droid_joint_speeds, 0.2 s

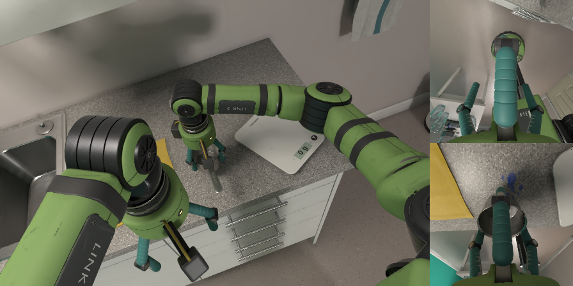R joints 65 48 -57 81 -109 99 -139, 536 -324 78, 1 0 -100, -26 -97 -1, 77. L joints 127 1 -100 80 -52 88 -105, 407 -74 307, 0 0 -100, 0 -100 0, 102. Torso joints 800. Camera 223 4 748, 38 -46 -81, -88 -45 -16

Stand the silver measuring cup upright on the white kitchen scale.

[-0.22, 0.64, 0.12, 0.35, 0.20, -0.11, -0.19, 0.30, -0.01, 0.02, 0.00, 0.01, 0.00, 0.00, -0.01, 0.00, 0.000]
